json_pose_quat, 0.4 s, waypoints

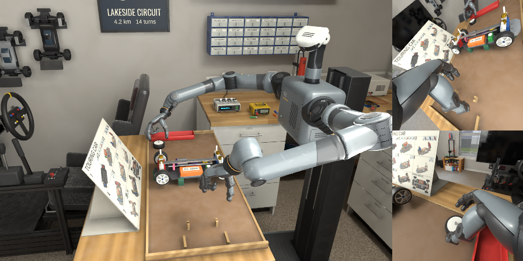R 722 -242 66, -10 56 -82, 98 18 0, 73, tips 17 2 123, 28 91 125, 6 92 125, -13 40 66. L 512 373 146, 0 0 -100, -74 68 0, 73, tips 17 -2 123, 28 -91 125, 6 -92 124, -13 -40 66. Base. Camera 670 1166 737, -10 -91 -41, -99 10 1
{"right": {"position": [0.722, -0.242, 0.066], "rotation": [0.230, -0.611, -0.733, -0.192], "gripper": 0.073, "thumb": [0.017, 0.002, 0.123], "index": [0.028, 0.091, 0.125], "middle": [0.006, 0.092, 0.125], "ring": [-0.013, 0.040, 0.066]}, "left": {"position": [0.512, 0.373, 0.146], "rotation": [0.002, -0.402, 0.916, 0.001], "gripper": 0.073, "thumb": [0.017, -0.002, 0.123], "index": [0.028, -0.091, 0.125], "middle": [0.006, -0.092, 0.124], "ring": [-0.013, -0.040, 0.066]}, "base": [0.000, 0.000, 0.000]}

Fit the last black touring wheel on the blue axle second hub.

{"right": {"position": [0.722, -0.240, 0.030], "rotation": [0.231, -0.611, -0.733, -0.192]}, "left": {"position": [0.512, 0.374, 0.146], "gripper": 0.074, "thumb": [0.017, -0.001, 0.123], "index": [0.028, -0.092, 0.125], "middle": [0.006, -0.093, 0.124]}}
